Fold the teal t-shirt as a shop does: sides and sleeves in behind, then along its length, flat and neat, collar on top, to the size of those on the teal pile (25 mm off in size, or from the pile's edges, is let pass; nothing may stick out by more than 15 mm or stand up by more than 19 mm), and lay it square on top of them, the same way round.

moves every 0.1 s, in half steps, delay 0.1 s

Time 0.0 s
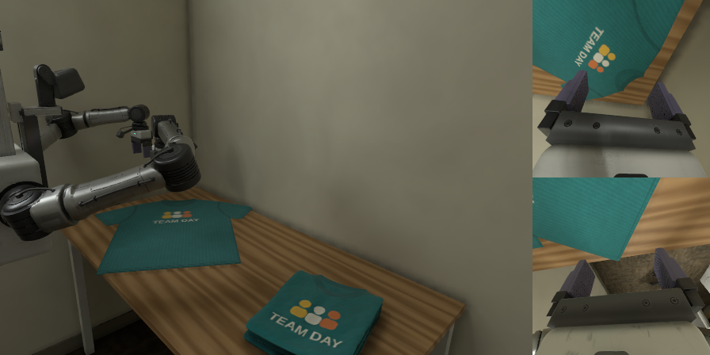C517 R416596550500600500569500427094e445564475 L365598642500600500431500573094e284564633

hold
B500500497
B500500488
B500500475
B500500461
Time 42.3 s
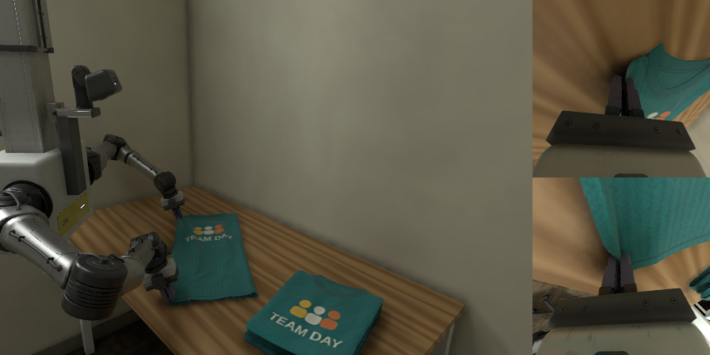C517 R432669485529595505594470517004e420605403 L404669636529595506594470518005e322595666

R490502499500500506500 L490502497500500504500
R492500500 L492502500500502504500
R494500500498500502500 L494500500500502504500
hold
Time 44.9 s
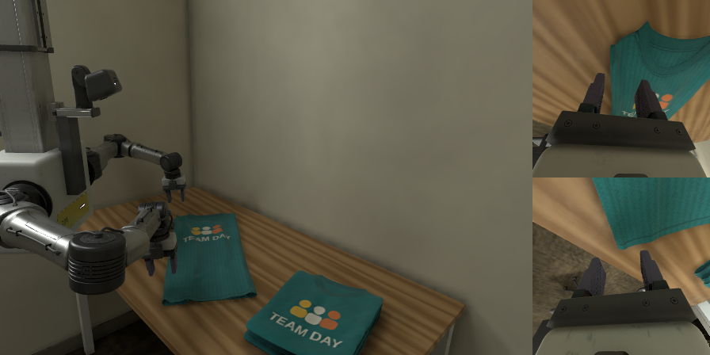C517 R428645488507600501599493507064e424589408 L405645632508600501599492507058e329594666

R514466547500514508500 L565466473500514508500
R513470553500512506500 L570470472500512506500
R511480553500512506500 L570480472500512506500
R510486547500510504500 L561488475500510504500
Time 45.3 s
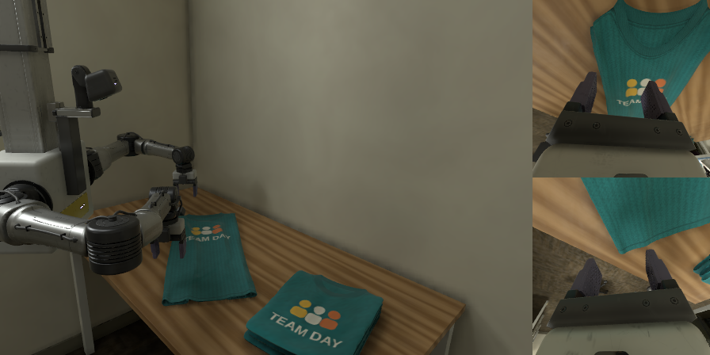C517 R431639498502600500600498498070e429586418 L419638627502600500600498498070e348590666

R508492536502506504500 L549492478500506504500
R505496522502504502500 L529496487
L510500495500502500500
hold
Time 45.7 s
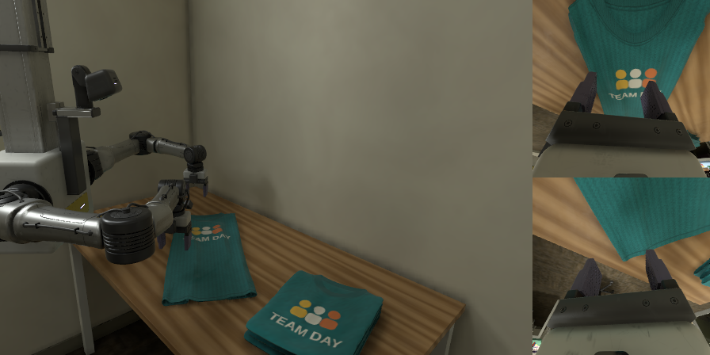C517 R433637505500600500600500493070e431586423 L428637623500600500600500493070e357589664

hold
R500502504 L502500496
R499500510500504500500 L509500490500502500500
R497500522500508498500e507492520 L515500483502508498500
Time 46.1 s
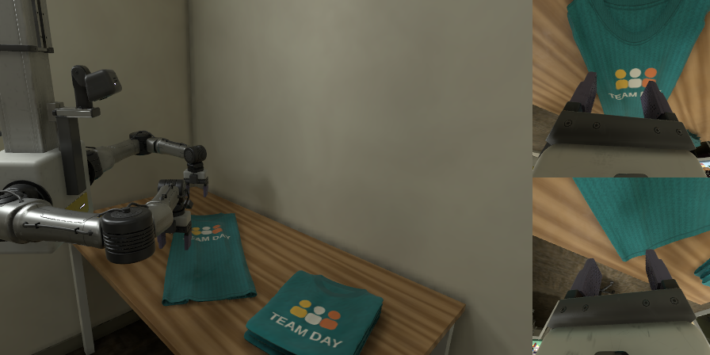C517 R432637506500600500600500492070e431586424 L428637622500600500600500492070e358589664

R494500532502510498500e509490526 L521500475502510498500
R492500544504514498500e512498541 L530500463504514496500
R489500552504518496500e514502547 L536502456504518496500
R489502562504520496500e515504557 L543502448504522496500
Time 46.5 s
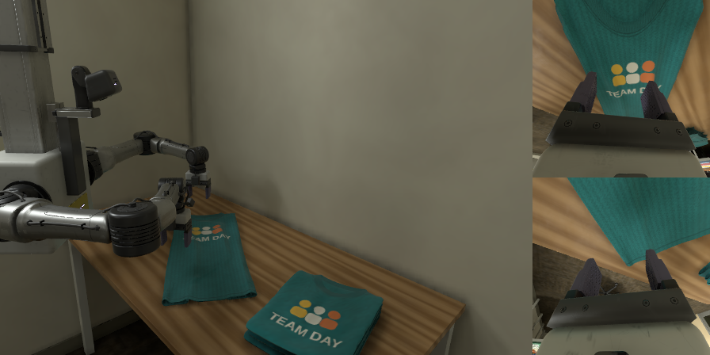C517 R431637513501600502599499484070e434585432 L433637616502600502599498484070e366588661

R486506569506524494500e513500565 L547504442504524496500
R486506577508530494500 L551506435506528494500
R486508579506532494500 L554508431506532492500
R486508579508532494500 L556508431506534492500
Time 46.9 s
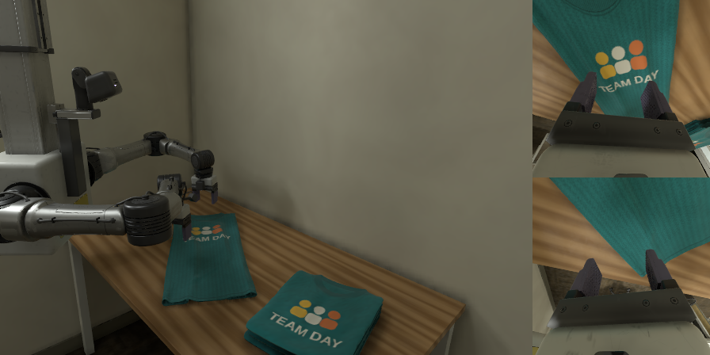C517 R428638528506600505594496465070e436586447 L443638604506600506594497466070e381588654

R486516575508534492500 L553514437506534492500
R486518569508534492500 L547518440506534492500
R487518563508534494500 L543520444508534492500
R489520558508534494500 L541522448508534494500e548498462
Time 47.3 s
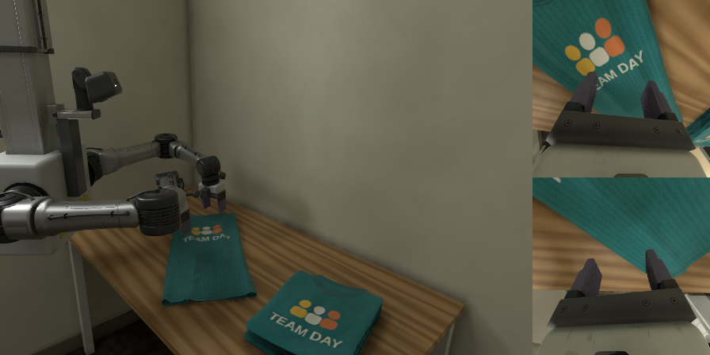C517 R426641543513599508582494443070e437588461 L454641590513599508582494443070e394589646

R491524554508532494500 L538524454506534494500
R493526550508532492500 L534526458506534492500
R492530544506534492500 L530530461506534492500
R492530538506534494500 L526530465506532492500
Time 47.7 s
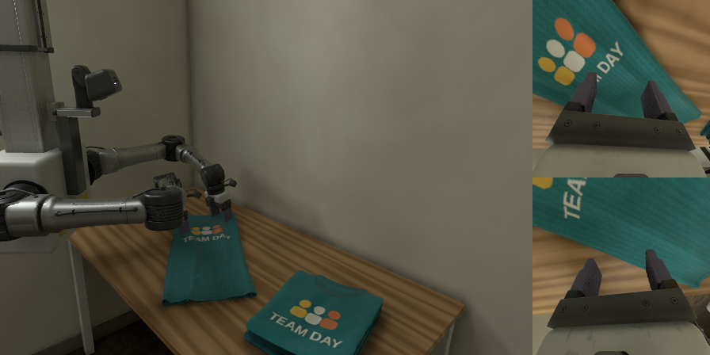C517 R424647554520598510565494424070e435592473 L462646581519598510565495424070e402590638

R494532534508534494500 L524532471506532492500
R497536528508534492500 L521534475508534492500
R497536522508532492500 L517536479506534494500
R497536518506530494500 L513536485506530494500
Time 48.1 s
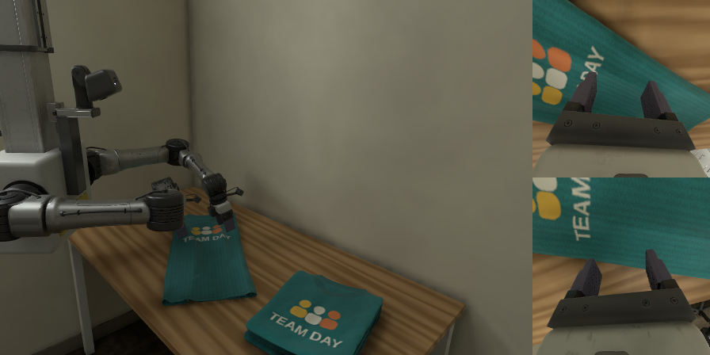C517 R423654561527596509544496410070e434597480 L466653575526596509544496410070e406593634

R499534512506526494500 L511534489506526494500
R500530508506522496500 L506530492504524494500
R500526504504520496500 L504526496504520496500
R500522502502516496500 L502522498502516496500
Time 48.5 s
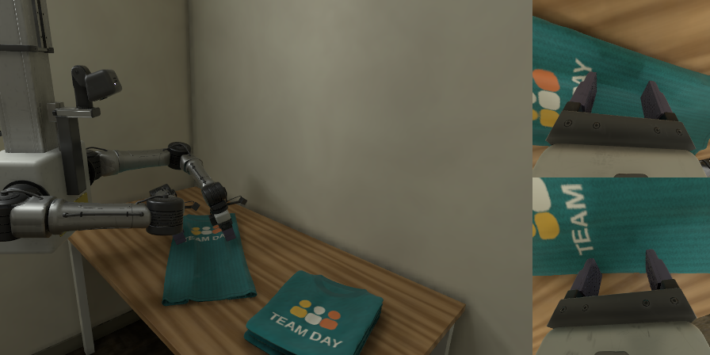C517 R423661563531595508527499404070e432602483 L468660572532595507526499404070e407596633

R500518502502512498500e498504506 L502518498502512498500
R500512500502508498500e498504506 L500512500502508498500
Re500500500 L502506500
R500502500500502500500 L500502500500502500500
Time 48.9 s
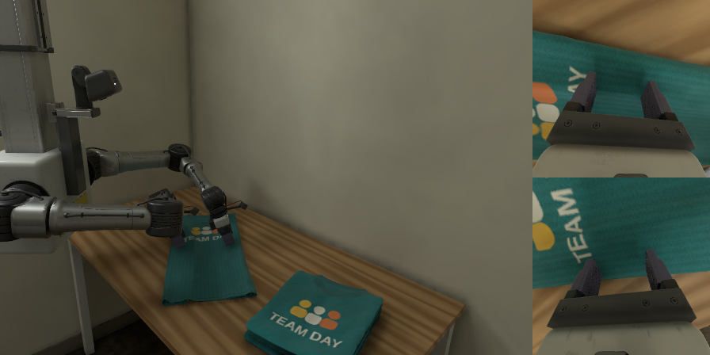C517 R423664564534594506519500402070e432604485 L469664572534594506518500402070e407598633

hold
L500500500
hold
R500502498
R500504498 L500504500
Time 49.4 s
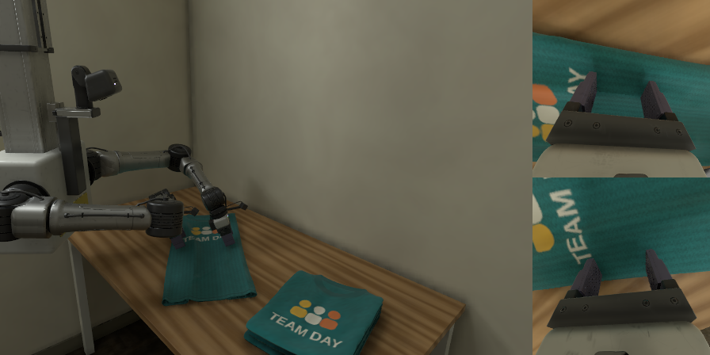C517 R423664564534594506518500402070e432604485 L469664572533594506518500402070e407598633

R500508500 L500508500
R500514500 L500514500
R500520500 L500518500
R500520500 L500522500
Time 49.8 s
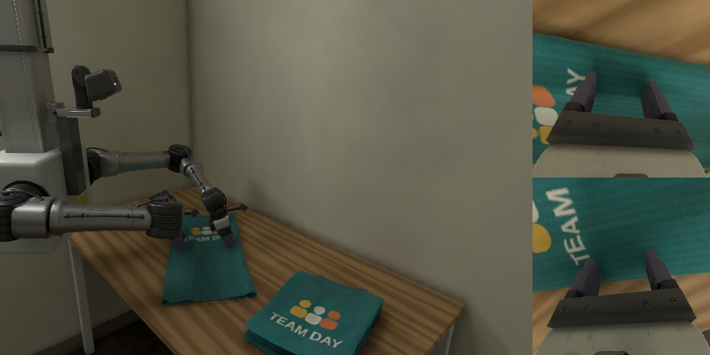C517 R423667563534594506518500402070e431605485 L469667572533594506518500402070e407599633

R500520500 L500520500
R500516500 L500516500
R500512500 L500512500e502498498
hold
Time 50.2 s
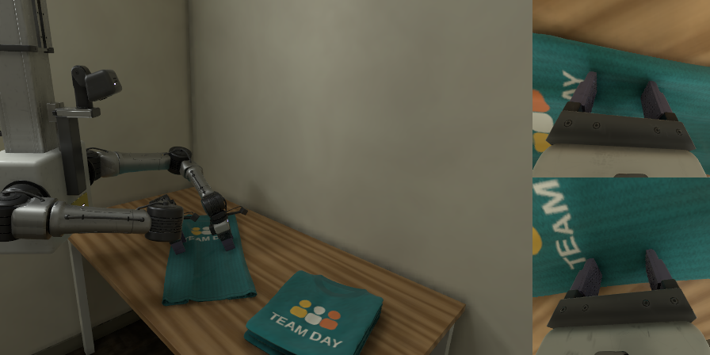C517 R423670563534594506518500402070e431608485 L469670572533594506518500402070e408600632

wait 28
R500504500
R500506500500500500494 L500504500500500500493
R498506502 L498504504
R498504506500500500490 L498504506500500498490
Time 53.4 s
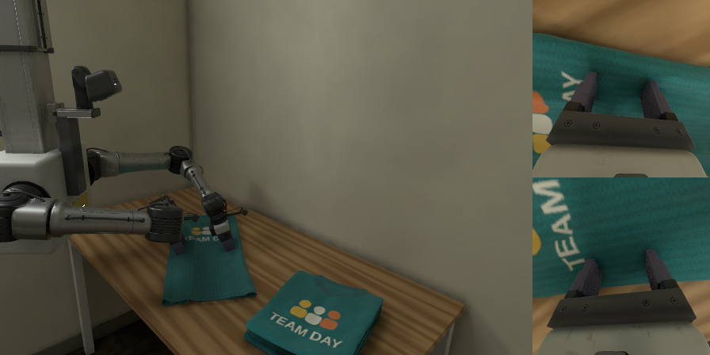C517 R423670564533594506518500402070e431608485 L469670572533594506518500402067e408600632

R498504508500500500490 L498504508500500498490
R498506508500500500490 L498504508500500500490
R498504506 L498504506
R498504506500500500493 L498504506500500500495
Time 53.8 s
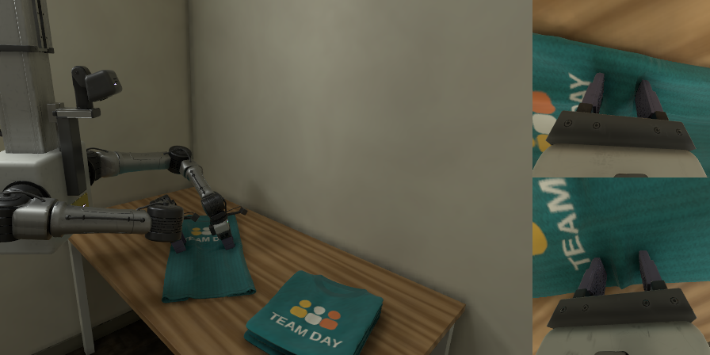C517 R423670565533594506518500402048e430608486 L469670574534594506518500402046e407600633

R498506508 L496504508
R496504508500500500494 L495504510500500500494
R496504508 L497504510
R498506508502500500494 L498504508500500500494
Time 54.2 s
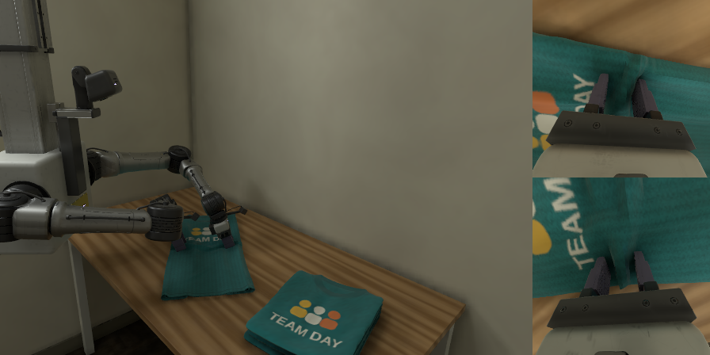C517 R422670567533594506518500402039e430608488 L468670575534594506518500402039e406600634

R498504508 L496504508
R498504506500500500494 L496504508500500500494
R498506506 L496504508
R496506508500500500493 L496504508500500502493
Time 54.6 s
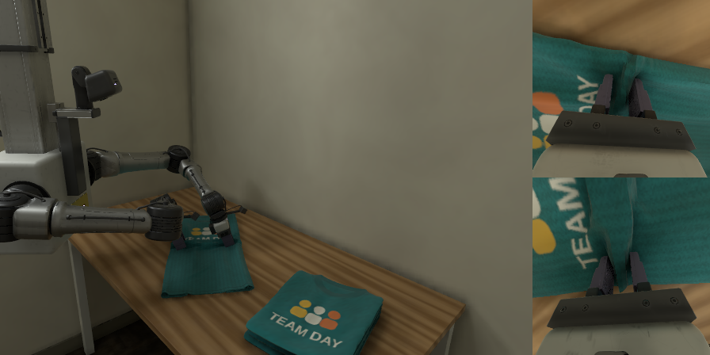C517 R422670568533594506518500402024e430608489 L468670577534594506518500402024e405600635

R496504508 L498506508
R496506508500500500494 L498506508500500500494
R496506508 L495504510
R496504508500500500492 L496506508500500500492
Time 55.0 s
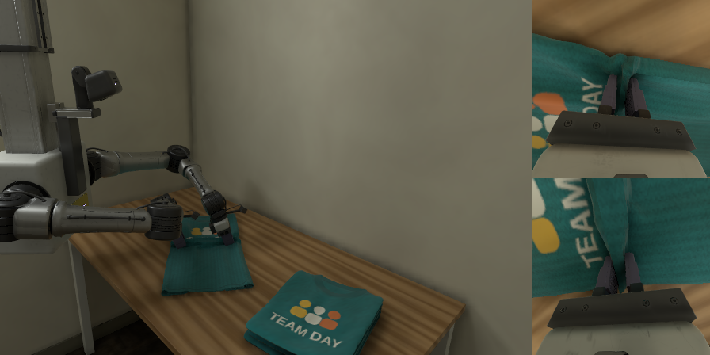C517 R422670570533594506518500402016e429609490 L468670578534594506518500402017e405599636

R496506508500500500492 L496506508500500500492
R498506506500500500495 L495506510500502500495
R498506504500500500495 L496506508500502500495
L496506504500500502495
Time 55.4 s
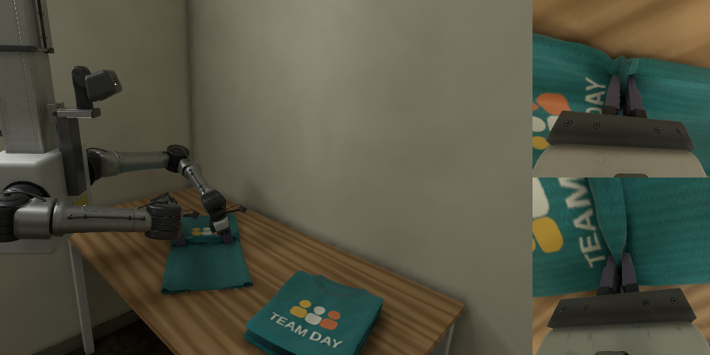C517 R422670571534594506518500402007e428609491 L468670579534594506518500402009e404599637

L496506502500500502495
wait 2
R496502502 L496502502
R496500502 L496500504
R498494502 L498494504
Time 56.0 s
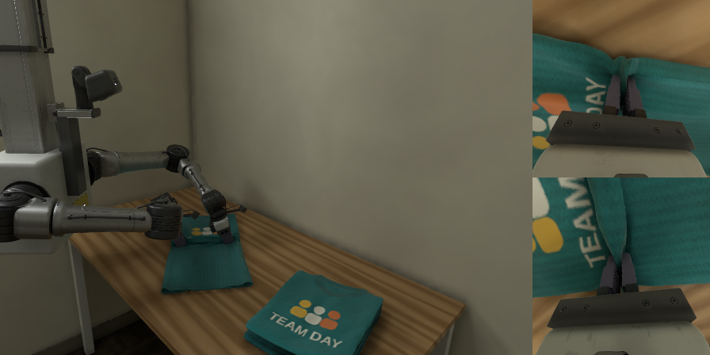C517 R422670571534594506518500402007e428609491 L467670579534594506518500402009e403599637

R498486502e502484500 L498486502
R500478500 L500478500
R500472500 L502472500
R500466500 L500466500
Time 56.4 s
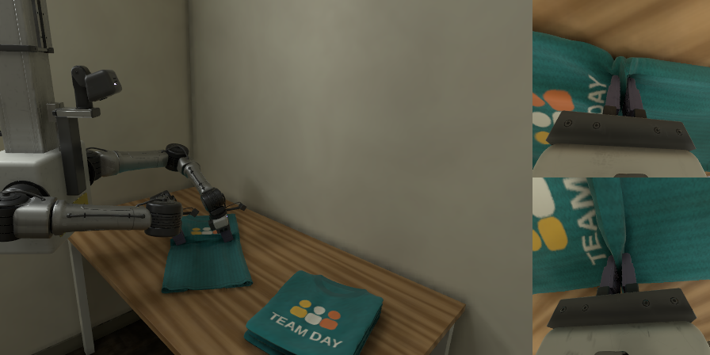C517 R421666571533594506518500402007e429606491 L467666580533594506518500402009e403597638

R500462500 L500460500
R500458500 L500456500
R500452500 L500452500
R500448500 L500448498
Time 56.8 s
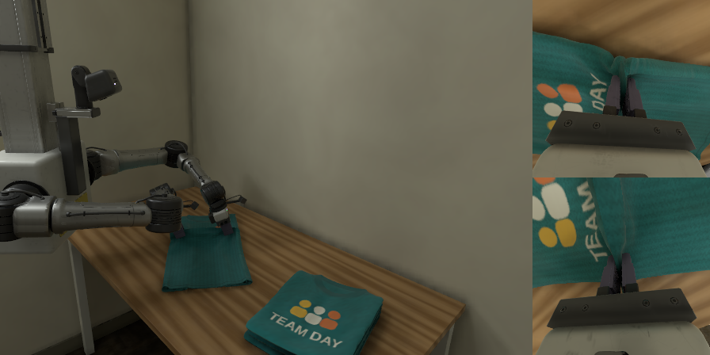C517 R421658571534594507518500402007e430601491 L467658580533594506518500402009e402593639

R500448500e504466496 L500448500
R500448500e502464498 L500448500e498470500
R500448500 L500448500
R500448500 L502446500
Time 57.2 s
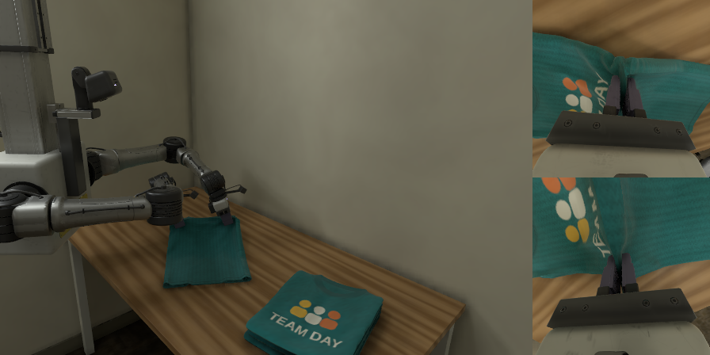C517 R421647571534594506518500402007e430594490 L467646579533594506518500402009e401587639

R502450500 L502450500
R500448500 L500448500
R500448500 L500448500
R500450500 L500448500
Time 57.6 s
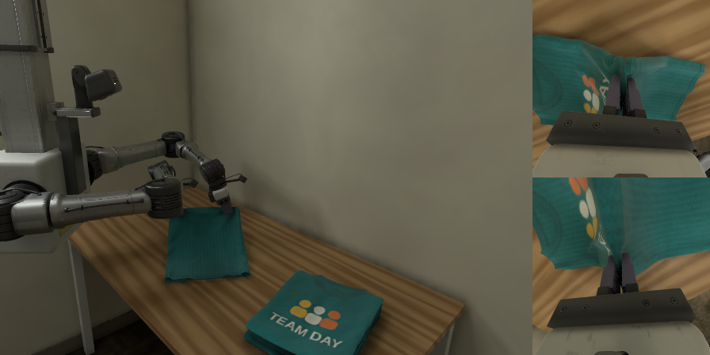C517 R421635571534594506518500402007e430589490 L467634580533594506518500402009e400583640

R500450500 L500450500
R500450500 L500450500
R500448500e496462500 L500448500
R500446500e496464500 L502446500
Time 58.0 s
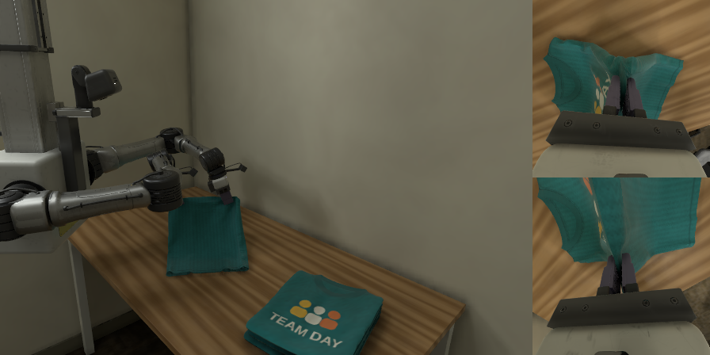C517 R421625571533594506518500402007e430582490 L467625580533594506518500402009e400578640

R500446500e496468498 L502446500
R500450500 L500448500
R500450500 L500450500e496472496
R500448500 L500448500
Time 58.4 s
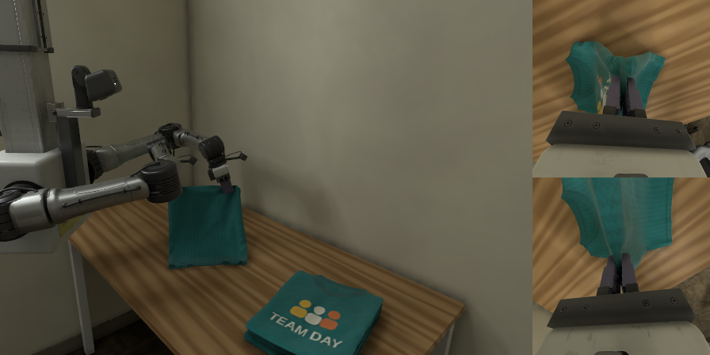C517 R421613571533594506518500402007e429576490 L467612579533594506518500402009e399573639

R502448500e490454499 L500446500
R500448500e486442497 L500446500
R500446500e486448497 L500446500
R502448500 L502448502
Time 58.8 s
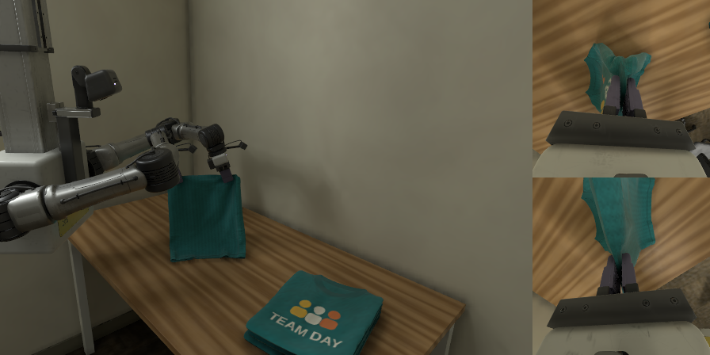C517 R421603571534594506518500402007e427566489 L467602580533594506518500402009e398568638

R504450502 L504450502502498500500
R508450504502498500500e488462495 L508448504
R512450505e484450491 L510450509500498500500
R516452505504496500500e486460491 L513454513500496498500
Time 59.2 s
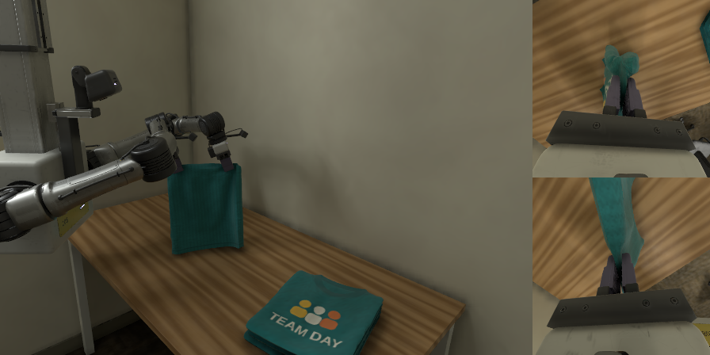C517 R422592571533594507519501402007e424558489 L468591580533594507519500402009e398563636

R518456507506494500500 L515458515502494498500
R524460509508494500500 L519460517502494500500
R528462509508494500500 L523460519502494500500
R531466512508492500500 L527466525502492500500
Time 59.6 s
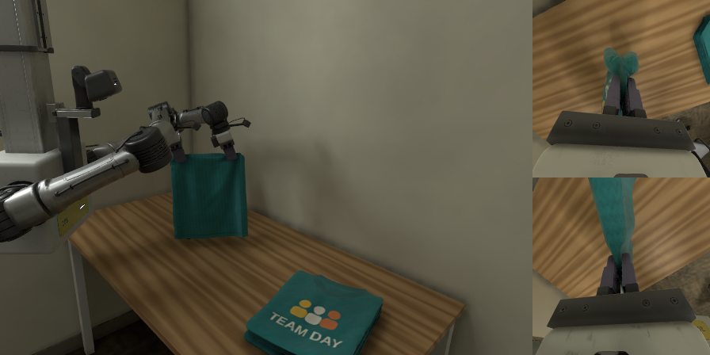C517 R426583573532594513522506403007e423555488 L472583584533594509522501403009e399560633

R535470514510492501500 L529470528504490500500
R537476516510492503500 L531476530504490500500
R539478516510490503500 L533478530504490498500e509484482
R541482516512490501500 L534482532504490498500e509486482
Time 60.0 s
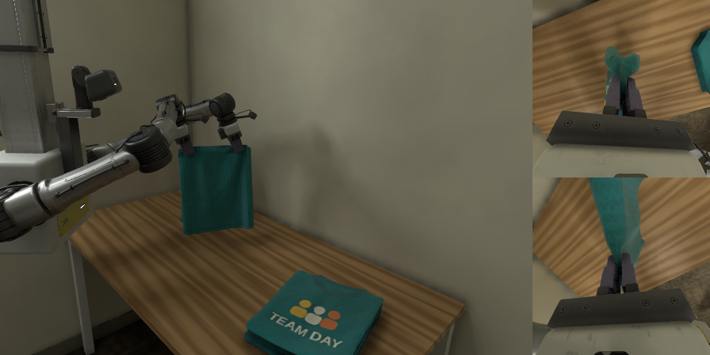C517 R435577576529593522529513405007e423556488 L479576590532594513530503405009e401558630

R541484516512490501500 L534484532502490500500e511490481
R541490514512490501500 L534490532502490500500
R539492516512490501500 L533492530504490498500
R539496516512490503500 L534498532504488500500
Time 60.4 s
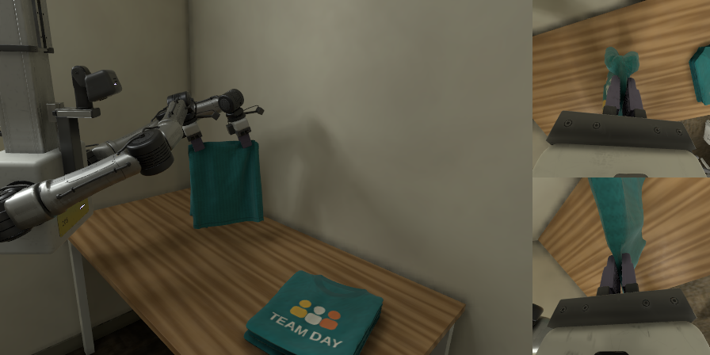C517 R443575579527591530534520408007e424559488 L485574596531593517535505407009e403556626

R539498516512490503500 L534500532504488500500
R539500516512490501500 L534500532504490500500
R539498516512490501500 L534498532504490498500
R539498516512490501500 L534498532504488498500
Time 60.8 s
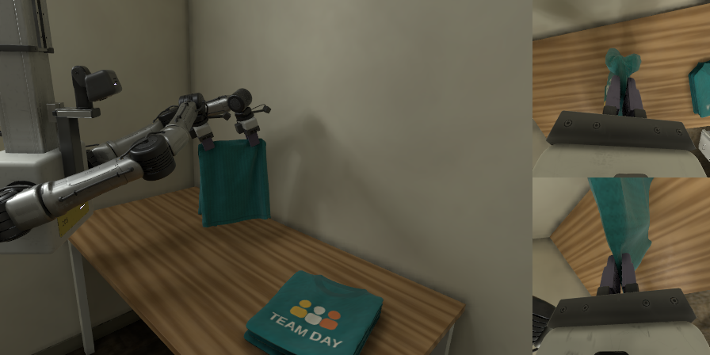C517 R452574583523588541541529414007e425562490 L493574604530593522543507410009e407557621

R539498516512490503500 L533498530502488500500
R535498514512492503500 L531500528502490500500
R531498512510492501500 L527500523504492500500
R527500511508492500500 L523500521504492498500
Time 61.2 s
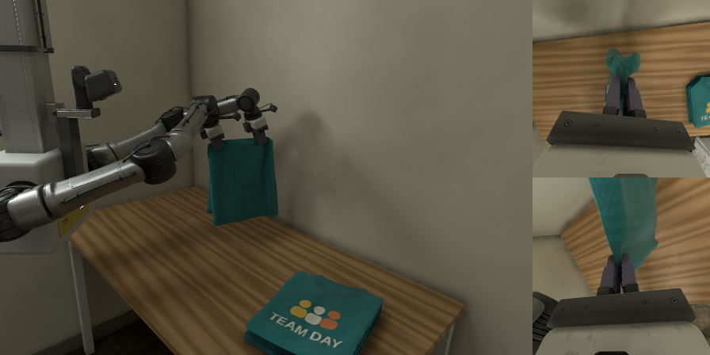C517 R459574586519586548545536418007e425565492 L499574609528593525549509413009e411557615

R523500511508494500500 L519500519502494498500
R518500507506496500500 L515500517502494500500
R514498505504496500500 L513498511
R510498505504498500500 L510498507
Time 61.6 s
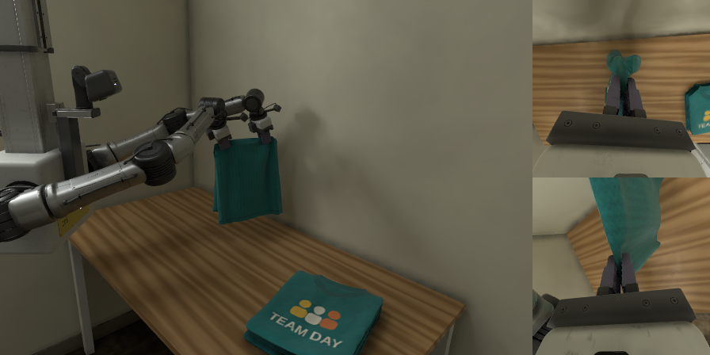C517 R463574587517584552548540422007e424567495 L503574613527592527552510415009e414558610

R506498504 L506500504500498498500
R502500502502498500500
L500500502500498500500
hold
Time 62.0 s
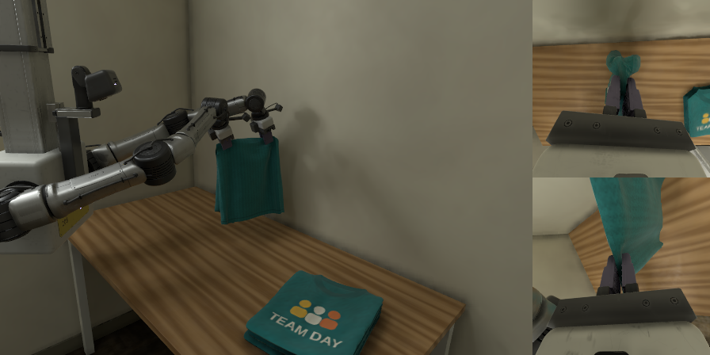C517 R464574588516583554549541423007e424567495 L504574613527592528553510416009e415558609

hold
hold
hold
hold
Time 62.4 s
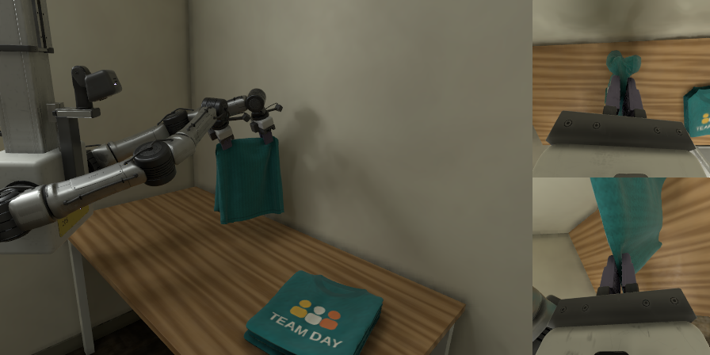C517 R464574588516583554549541423007e424567495 L504574613527592528553510416009e415558609

hold
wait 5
B500499496
B500499489
B500500479
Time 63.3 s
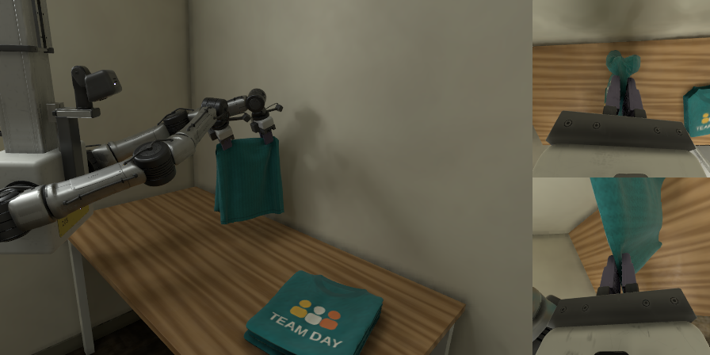C517 R465574586516583554548541422007e424567494 L505573611527592527552510415009e416558608

B500501469
L502500500502498500500 B500500459
B500500451
B500500443
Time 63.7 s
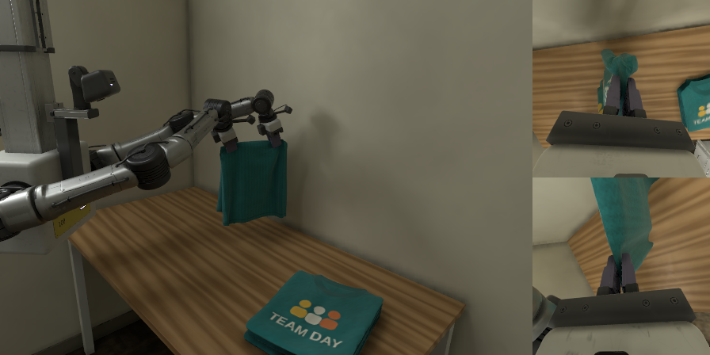C517 R474574567523583551537541417007e421567483 L517574587530592524541510409009e426558597

B500500436
B500500430
B500500425
B500500421
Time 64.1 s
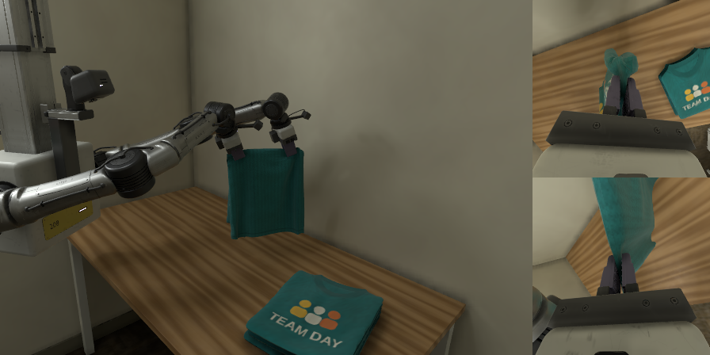C517 R481574541532583546522541411007e413567465 L527574552534592518524510403009e441558576

R500500498500502500500 B500500419
L498500500500502500500 B500500417
B500500416
B500500417
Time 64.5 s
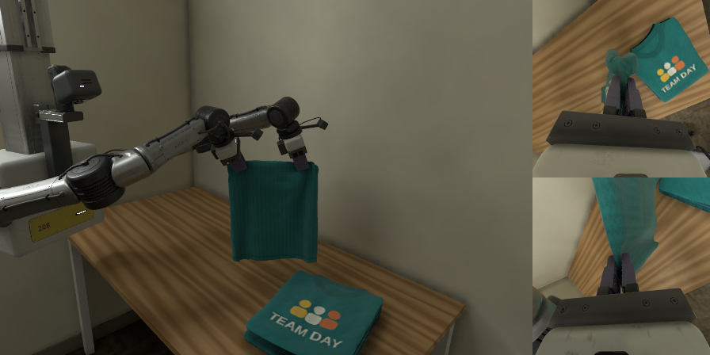C517 R483574503543583537500541409007e399567446 L530574503537592510500511401008e453558547

B500500419
B500500423
B500500427
B500500432
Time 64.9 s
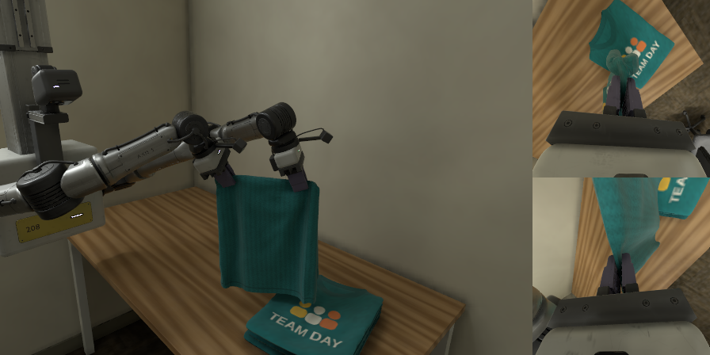C517 R477574468550583526479541411007e382567432 L522574458539592501477511403008e457558518

B500500438
B500500446
B500500454
B500500463
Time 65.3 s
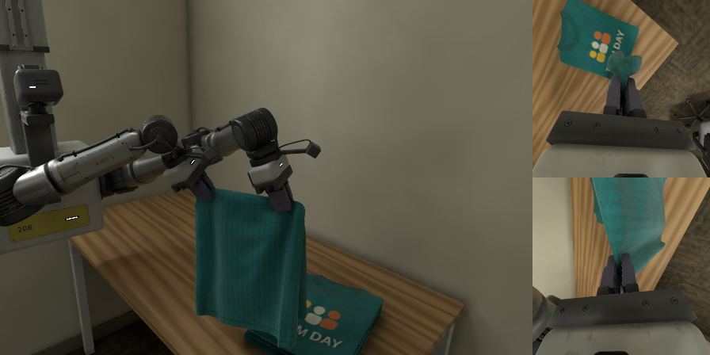C517 R467574444554583518465541416007e368567424 L511574427538592495462511408008e456558497

B500500472
B500500482
B500500492
B500503498
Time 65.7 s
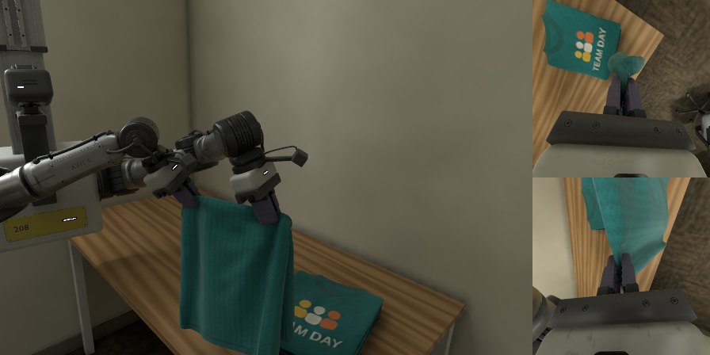C517 R463574436554583514460541418007e363567422 L505574416538592492456511411008e455558490

B499510500
B497519500
L504498502 B495528500
B494536500
